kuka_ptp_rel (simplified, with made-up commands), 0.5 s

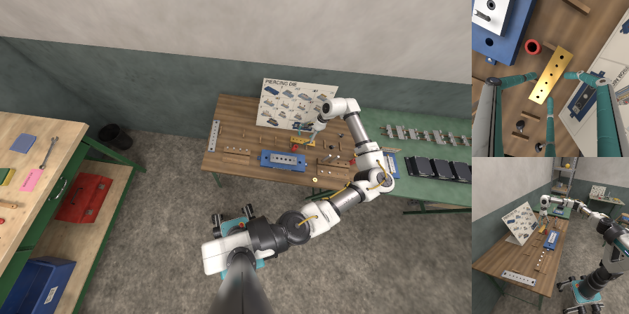R joints 87 84 -76 79 -90 94 -157, 491 -571 56, 1 4 -100, 89 -46 -1, 67, tips 0 -40 200, 34 20 200, -35 20 200. Torso joints 259. Base. Camera 135 -27 938, 36 -9 -93, -26 -97 -1

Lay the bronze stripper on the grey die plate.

PTP_REL {A1 -0.22, A2 -0.06, A3 0.00, A4 -0.20, A5 0.00, A6 -0.23, A7 -0.15}
GRIP(67.7)
